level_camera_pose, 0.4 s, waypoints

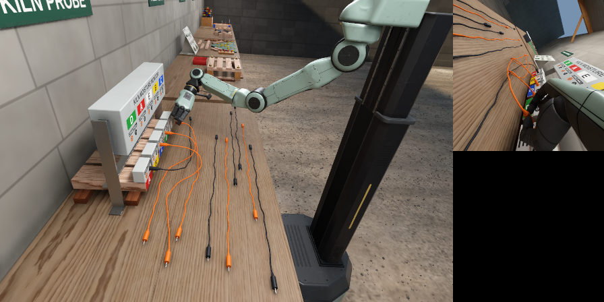R -204 546 1094, -43 89 -17, 0 -19 -98, 1, tips 22 41 129, 25 69 131, 8 54 76, -14 52 67. Base. Camera 622, 3 53 85, 100 -6 0
R449636523457589483500481402001t500500500i500500500m500500500r500500500 B500500500

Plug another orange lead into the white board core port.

R448637523457589483500481402001t501506498i501495498m500499500r500500499
